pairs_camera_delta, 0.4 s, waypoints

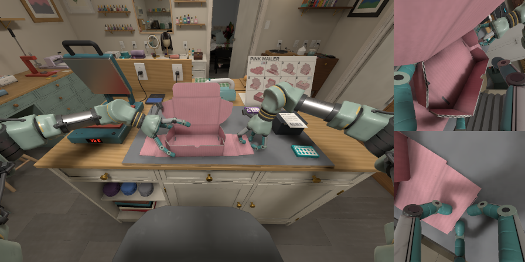R 233 58 597, -18 74 64, 98 12 13, 30, tips 0 -23 133, 19 13 132, -19 13 132. L -77 20 553, 85 36 38, 52 -60 -60, 142, tips 0 75 147, 72 -39 144, -72 -37 144. Base. Head 1 41. Camera 1310, 0 -75 -66

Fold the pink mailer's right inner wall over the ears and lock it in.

R: position x=-8 y=-10 z=-9 rotation rx=-0.1 ry=-8.9 rz=+10.0 grip=+2 thumb thumb_x=+0 thumb_y=-1 thumb_z=+0 index index_x=+3 index_y=-2 index_z=+1 middle middle_x=-3 middle_y=-1 middle_z=+0 | L: position x=-2 y=+4 z=+3 rotation rx=-0.1 ry=-0.2 rz=+0.2 grip=-15 thumb thumb_x=+0 thumb_y=+0 thumb_z=+0 index index_x=-58 index_y=+2 index_z=+0 middle middle_x=+60 middle_y=-3 middle_z=-1 | base forward=+0 left=+0 turn_left=+0.0
